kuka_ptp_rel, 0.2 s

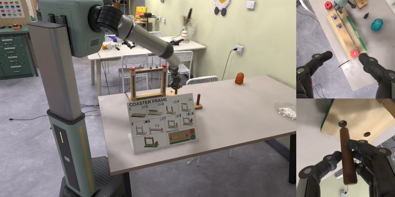R joints 54 35 -82 50 -29 -14 7, 713 -336 857, 50 4 -87, 7 99 9, 16, tips 0 -15 144, 23 9 144, 0 19 147, -23 9 144. L joints 127 14 -120 125 -39 -8 -148, 469 -65 1222, 34 -38 -86, -93 -29 -23, 48, tips 0 33 145, 23 -103 129, 0 -32 147, -23 -103 129. Torso joints 930. Base. Camera -698 -935 1594, 74 46 -49, 53 -85 1

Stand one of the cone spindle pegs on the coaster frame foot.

R: PTP_REL {A1 -0.61, A2 -1.37, A3 -0.53, A4 -2.03, A5 1.12, A6 -0.14, A7 -0.78}
R: GRIP(1.3)
